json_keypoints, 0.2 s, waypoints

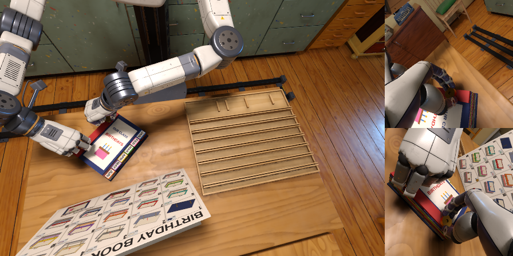R 667 -74 67, 0 0 -100, 20 98 0, 16, tips 10 30 124, 25 60 125, 7 62 125, -10 43 56, -22 42 51. L 558 -21 66, 0 0 -100, -14 99 0, 16, tips 14 -31 124, 24 -60 124, 6 -63 125, -11 -43 56, -22 -42 51. Base. Camera 815 269 656, -40 3 -92, -11 99 8
{"right": {"points": [666.8, -74.3, 186.7, 663.6, -91.9, 66.7, 670.7, -56.9, 66.7], "thumb": [10.2, 30.2, 123.8], "index": [24.9, 59.7, 125.4], "middle": [6.7, 62.1, 125.2], "ring": [-10.2, 42.9, 56.1], "little": [-21.8, 41.6, 51.1]}, "left": {"points": [558.5, -20.4, 186.2, 555.7, -3.2, 66.1, 560.6, -38.6, 66.3], "thumb": [14.1, -30.6, 124.1], "index": [23.7, -60.2, 124.5], "middle": [6.2, -62.6, 125.0], "ring": [-10.5, -43.2, 55.7], "little": [-22.0, -41.7, 51.1]}, "base": [0.0, 0.0, 0.000]}

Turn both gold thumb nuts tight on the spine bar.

{"right": {"points": [665.4, -73.4, 187.0, 662.2, -83.5, 67.0, 669.3, -63.6, 67.0], "thumb": [24.3, 60.3, 111.6], "index": [20.9, 45.4, 119.6], "middle": [5.7, 49.0, 119.1], "ring": [-9.5, 41.6, 56.9], "little": [-21.1, 40.8, 52.0]}, "left": {"points": [559.3, -21.2, 187.2, 557.8, -11.2, 67.2, 560.6, -32.1, 67.3], "thumb": [6.0, -59.0, 112.0], "index": [21.5, -49.7, 120.8], "middle": [5.6, -51.2, 120.2], "ring": [-10.8, -43.6, 55.4], "little": [-21.3, -40.8, 51.8]}, "base": [0.1, -0.1, 0.000]}
